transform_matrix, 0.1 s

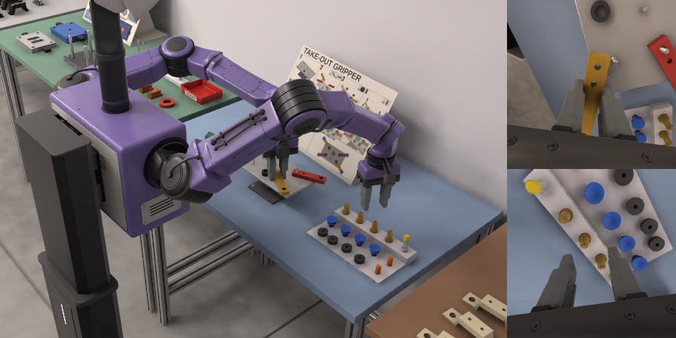R 522 -410 970, 0 0 -100, -90 43 0, 40. L 414 -162 974, 0 1 -100, 90 -44 -1, 21. Base. Camera -562 -1171 1938, 55 62 -56, 75 -66 1
right matrix: -0.433 -0.901 0.003 0.522 -0.901 0.433 -0.001 -0.410 0.000 -0.003 -1.000 0.970; gripper: 0.040
left matrix: 0.435 0.900 -0.005 0.414 0.900 -0.435 0.007 -0.162 0.004 -0.007 -1.000 0.974; gripper: 0.021
base: 0.000 0.000 0.000

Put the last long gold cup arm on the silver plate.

right matrix: -0.434 -0.901 0.003 0.522 -0.901 0.434 -0.003 -0.409 0.001 -0.003 -1.000 0.970
left matrix: 0.437 0.899 0.001 0.416 0.899 -0.437 0.000 -0.163 0.000 0.001 -1.000 0.965; gripper: 0.001
